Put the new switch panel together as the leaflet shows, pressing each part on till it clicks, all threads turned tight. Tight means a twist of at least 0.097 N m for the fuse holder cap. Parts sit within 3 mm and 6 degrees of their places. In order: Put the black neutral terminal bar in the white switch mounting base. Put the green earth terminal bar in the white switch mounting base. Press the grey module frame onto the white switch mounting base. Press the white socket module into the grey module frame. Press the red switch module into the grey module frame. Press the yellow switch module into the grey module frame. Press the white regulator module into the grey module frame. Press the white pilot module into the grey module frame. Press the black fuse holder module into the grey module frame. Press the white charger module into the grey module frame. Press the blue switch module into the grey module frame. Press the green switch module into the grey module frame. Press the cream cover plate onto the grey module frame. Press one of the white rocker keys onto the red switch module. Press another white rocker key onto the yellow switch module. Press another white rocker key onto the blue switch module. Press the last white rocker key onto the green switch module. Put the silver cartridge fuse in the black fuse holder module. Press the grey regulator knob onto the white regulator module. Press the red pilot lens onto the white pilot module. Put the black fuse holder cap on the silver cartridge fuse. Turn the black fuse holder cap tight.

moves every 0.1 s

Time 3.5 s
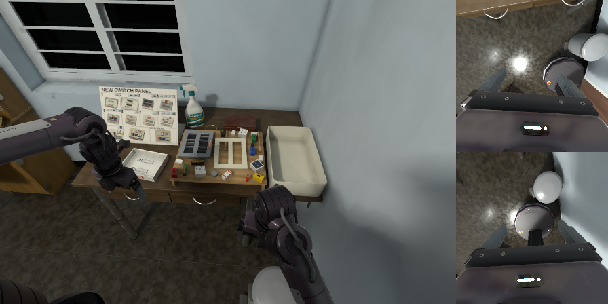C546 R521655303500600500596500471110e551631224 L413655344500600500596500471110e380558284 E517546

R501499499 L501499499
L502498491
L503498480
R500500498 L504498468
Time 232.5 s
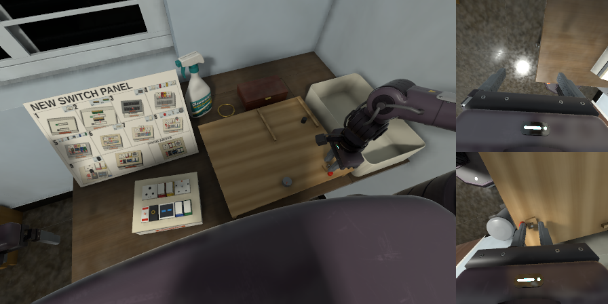C560 R580658323500600500489500599019e621554272 L374648259500600500594500534110e371553191 E480560

R500506499
R501504499
R500502499
hold
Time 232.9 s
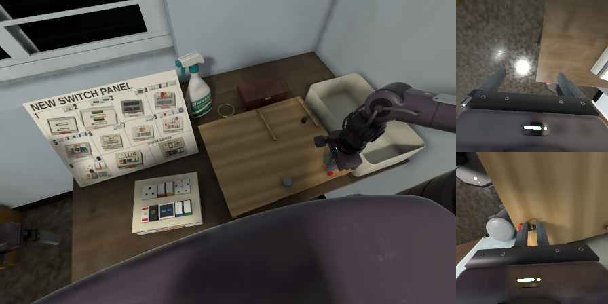C560 R580660323500600500489500599017e620554273 L374648259500600500594500534110e371553191 E480560

hold
hold
R501500499500500500483
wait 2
R500499499
hold
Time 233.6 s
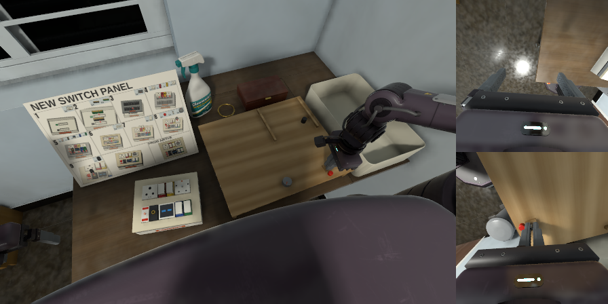C560 R580660323500600500490500599004e620554273 L374648259500600500594500534110e371553191 E480560

hold
hold
hold
R500493499
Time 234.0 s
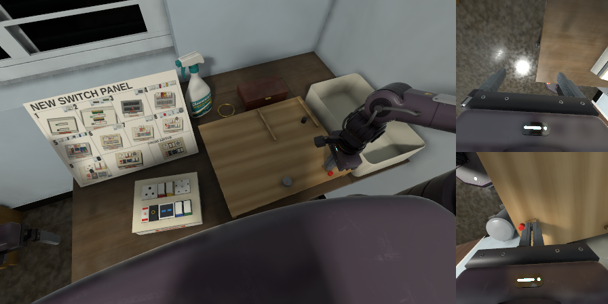C560 R580660322500600500489500599003e620554273 L374648259500600500594500534110e371553191 E480560

R499486499
R494483497
R487483496
R473488492
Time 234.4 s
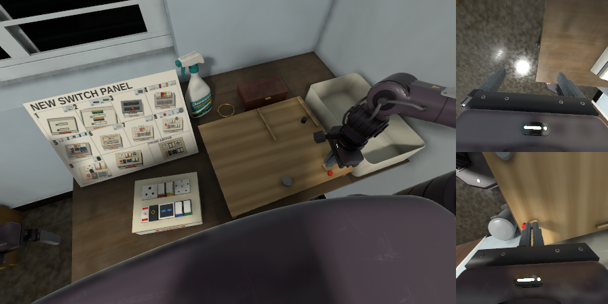C560 R575653322500600500490500599003e621554271 L374648260500600500594500534110e371553191 E480560

R460493489
R451497486
R446499484500499500500
R444499483e474497551
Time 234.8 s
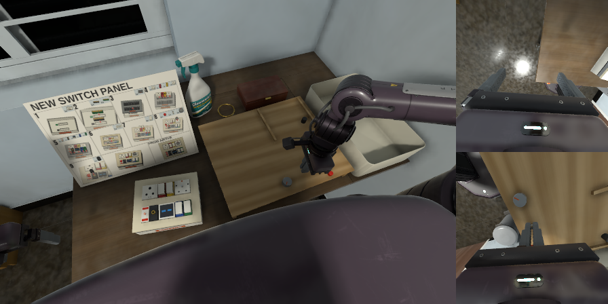C560 R553652315501600500489500599003e616553286 L374648260500600500594500534110e371553191 E480560

R444499484e466496554
R445499484500499501500e459496553
R444500484e452500551
R444500484e443502547
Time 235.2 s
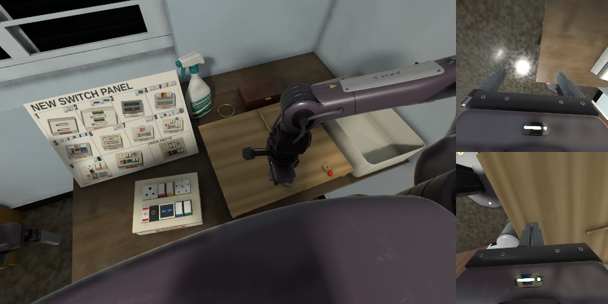C560 R528652309500600500488500599003e598552309 L374648259500600500594500534110e371552191 E480560

R445500483500499500500
R444499484
R444499484
R445499484499499501500e436506517
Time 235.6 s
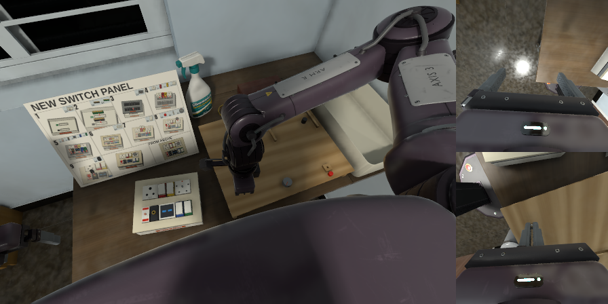C560 R503652302501600500487500599003e569555324 L374648259500600500594500534110e372553191 E480560

R445499483e434499511
R445499484500499501500e434494505
R446500484e436496498
R446500484500499500500e441502493
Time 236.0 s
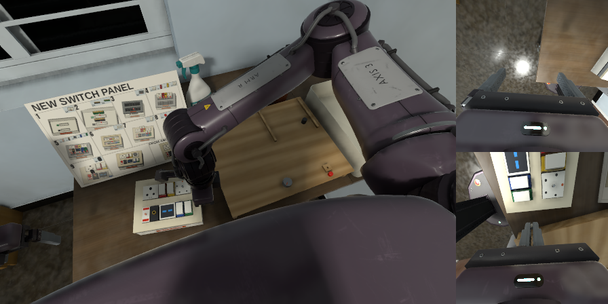C560 R478653295501600500485500599003e540554327 L375648259500600500594500534110e372553191 E480560

R445499484
R445499484500499501500
R447499484e449498480
R453500486e454490478
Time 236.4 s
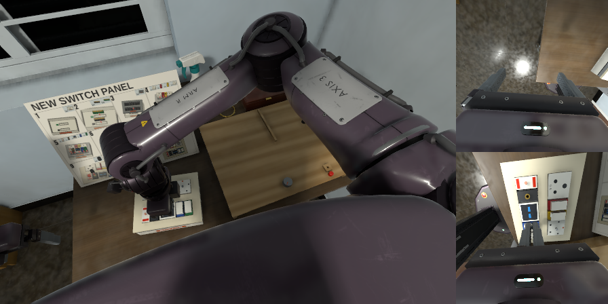C560 R454652288501600500484500599003e517555320 L375648259500600500594500534110e372553191 E480560

R460501489
R472505492
R484508495
R494506498
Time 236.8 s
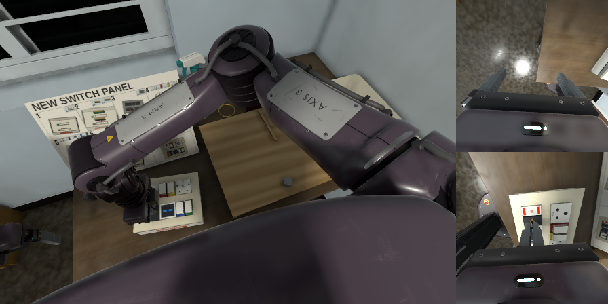C560 R442655285500600500484500599003e505556313 L375648259500600500594500534110e372553191 E480560

hold
hold
hold
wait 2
R502499500
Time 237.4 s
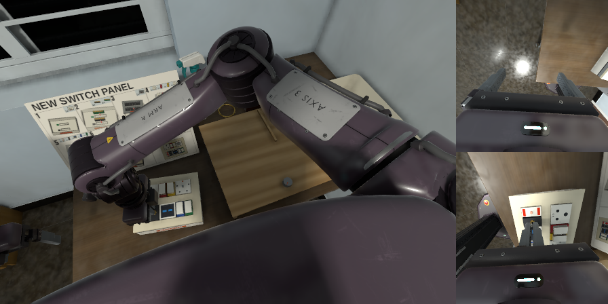C560 R442655285500600500484500599003e504556313 L375648259500600500594500534110e372553191 E480560

hold
R502499500
hold
hold
R501501499
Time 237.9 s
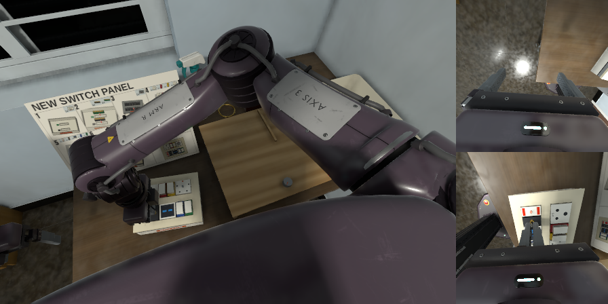C560 R443655285500600500484500599003e504556313 L375648259500600500594500534110e372553191 E480560

R501502499
R501503499
R501504500
R502504500
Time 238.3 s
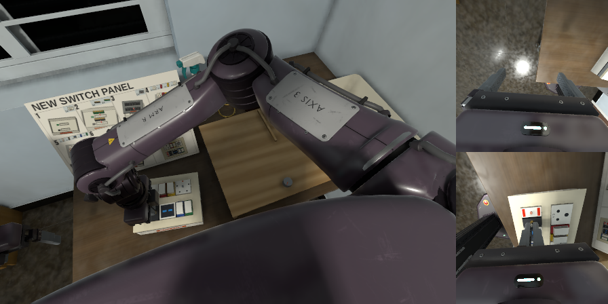C560 R442657285500600500484500599003e504557312 L375648259500600500594500534110e372553191 E480560

R502503500
R502501499
R501500498
R500500499
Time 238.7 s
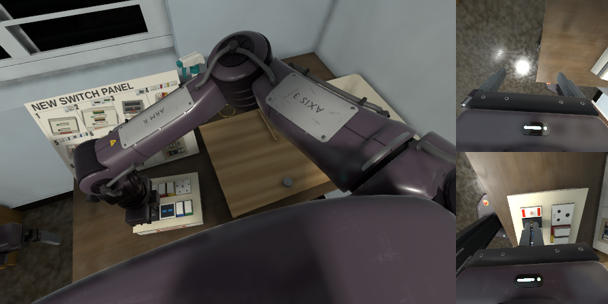C560 R443658285500600500484500599003e504558312 L375648259500600500594500534110e372553191 E480560

R500500500500499500500
hold
R501500500
hold
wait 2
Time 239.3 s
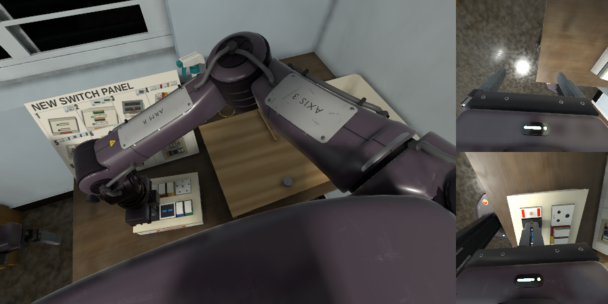C560 R443658285500600500483500599003e504558312 L375648259500600500594500534110e372553191 E480560

R501502499
R501504499
R501505499
R501505499
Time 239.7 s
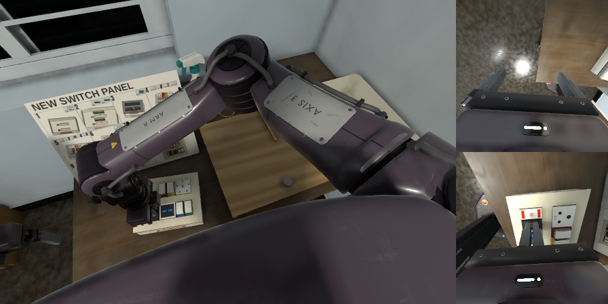C560 R442660285500600500483500599003e504559312 L375648259500600500594500534110e372553191 E480560

R501503499
hold
R501502499
hold
R501501499
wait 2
R501500499500500500510
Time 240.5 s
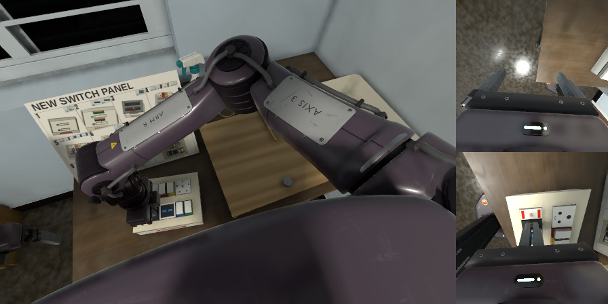C560 R442660285500600500483500599003e503559312 L375648259500600500594500534110e372553191 E480560

R501499499500500500509
hold
hold
hold
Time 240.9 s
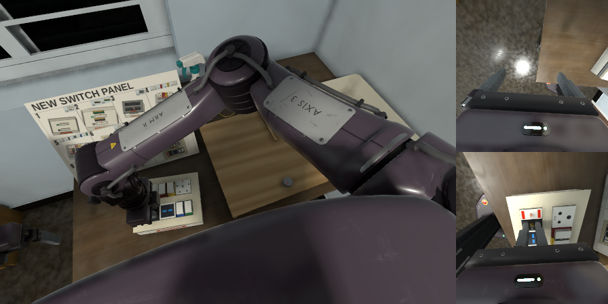C560 R442660285500600500483500599012e503559312 L375648259500600500594500534110e372553191 E480560

hold
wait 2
R507492501500499501528
R515485503500497501500
R528486507500490500500e518483514
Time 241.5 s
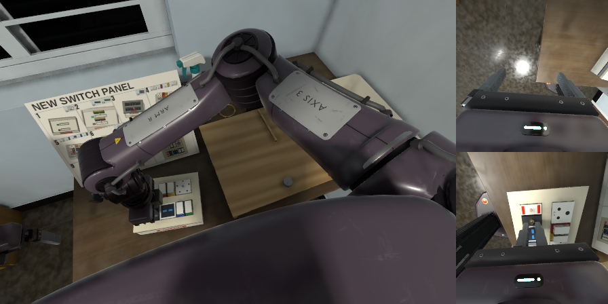C560 R445657286500600500481500598012e507557314 L375648259500600500594500534110e372553191 E480560

R541491509500481500500e527483518
R551496511500472500500e536483520
R555499512500465500500
R554499512500462500500
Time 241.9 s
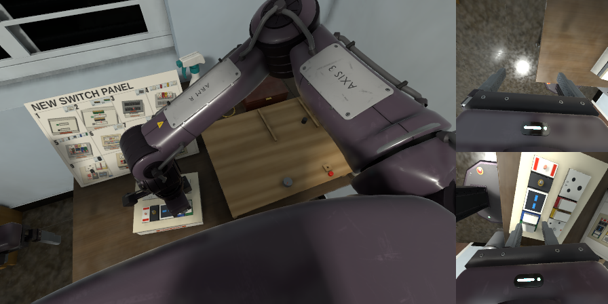C560 R466654291499600500444500583040e522549323 L375648259500600500594500534110e372553191 E480560

R552499512500461499500
R550500511500460499500
R548500510500460500500e534481504
R547500510500460500500e538485503
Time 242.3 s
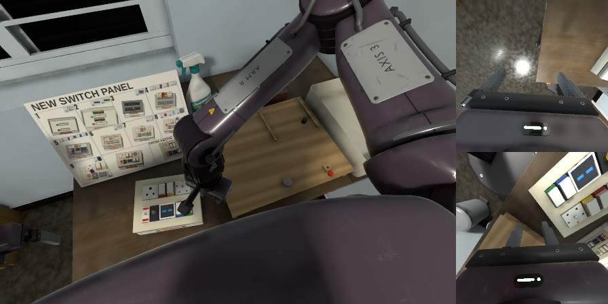C560 R488654296500600500406500535040e539540326 L375648259500600500594500534110e372553191 E480560

R546499510500460500500e550502503
R546499510500460500500e561517500
R548500511500459500500e568523493
R550500511500459500500e570520485 Le499499503
